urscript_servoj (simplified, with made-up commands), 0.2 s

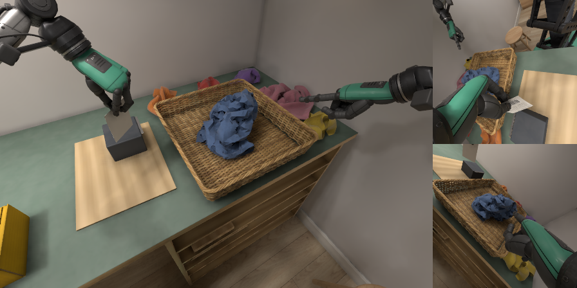R joints 79 80 -73 104 106 -53 -28, 502 -302 1013, 7 7 -100, 70 70 10, 0, tips 30 83 85, 27 146 94, 5 41 65, -10 38 58, -14 29 74. L joints 72 48 -47 84 94 -100 -73, 521 250 1046, 17 17 -97, 22 95 21, 0, tips 15 -40 124, 24 -49 125, 6 -52 125, -10 -43 56, -22 -42 51. Torso joints 282. Base. Head 0 41. Camera 121 0 1338, 69 0 -72, 0 -100 0
right: servoj([1.3780, 1.3935, -1.2805, 1.8099, 1.8514, -0.9166, -0.4806])
right: rq_move(255)
right: set_thumb([0.030, 0.083, 0.085])
right: set_index([0.027, 0.146, 0.094])
right: set_middle([0.005, 0.041, 0.065])
right: set_ring([-0.010, 0.038, 0.058])
right: set_little([-0.014, 0.029, 0.074])
left: servoj([1.2631, 0.8340, -0.8204, 1.4598, 1.6438, -1.7442, -1.2782])
left: rq_move(255)
left: set_thumb([0.015, -0.040, 0.124])
left: set_index([0.024, -0.049, 0.125])
left: set_middle([0.006, -0.052, 0.125])
left: set_ring([-0.010, -0.043, 0.056])
left: set_little([-0.022, -0.042, 0.051])
set_torso([0.282])
set_base([0.000, 0.000, 0.0000])
set_head([0.0004, 0.7213])

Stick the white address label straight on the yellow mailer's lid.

right: set_thumb([0.030, 0.083, 0.084])
right: set_index([0.028, 0.147, 0.093])
right: set_ring([-0.010, 0.037, 0.059])
right: set_little([-0.011, 0.030, 0.072])
left: servoj([1.2594, 0.8320, -0.8342, 1.5399, 1.6465, -1.7888, -1.3449])
left: rq_move(254)
left: set_thumb([0.017, -0.055, 0.119])
left: set_index([0.022, -0.044, 0.123])
left: set_middle([0.006, -0.046, 0.122])
left: set_ring([-0.010, -0.042, 0.056])
set_base([0.000, 0.000, -0.0002])
